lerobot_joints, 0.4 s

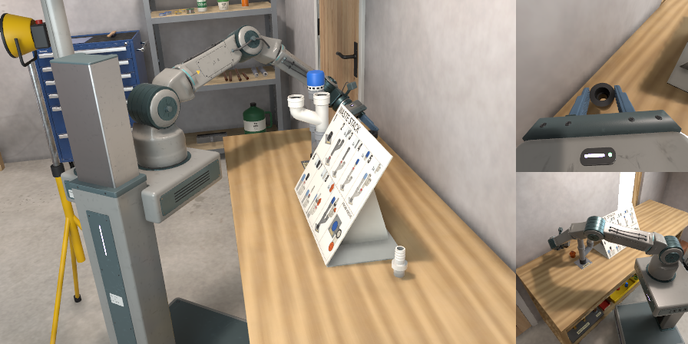R joints 11 69 -25 65 137 -49 114, 616 -436 101, -18 -80 -58, -97 23 -2, 45. Torso joints 549. Camera -944 -936 693, 78 48 -41, 49 -87 -7
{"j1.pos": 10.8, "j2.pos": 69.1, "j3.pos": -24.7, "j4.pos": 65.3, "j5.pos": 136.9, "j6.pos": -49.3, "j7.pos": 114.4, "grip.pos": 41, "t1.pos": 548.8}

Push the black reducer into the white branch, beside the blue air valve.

{"j1.pos": 8.1, "j2.pos": 55.5, "j3.pos": -24.6, "j4.pos": 76.0, "j5.pos": 132.6, "j6.pos": -38.5, "j7.pos": 114.4, "grip.pos": 32, "t1.pos": 548.8}
